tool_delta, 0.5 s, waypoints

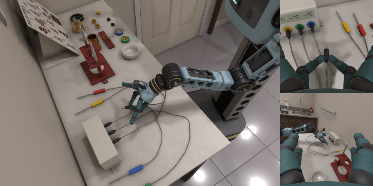R -84 410 832, 10 7 -99, -97 -20 -11, 112, tips 19 -66 131, 19 66 131, -19 66 131, -19 -66 131. L -80 678 398, -77 62 -17, -21 0 98, 112, tips 19 92 115, 19 -92 115, -19 -11 129, -19 12 129. Base. Camera 757, -4 83 56, 100 5 0

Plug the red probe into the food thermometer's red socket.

R500500500500500500500 L518371520528501478500t500500499i500500500m500519490r500481490 B500500500
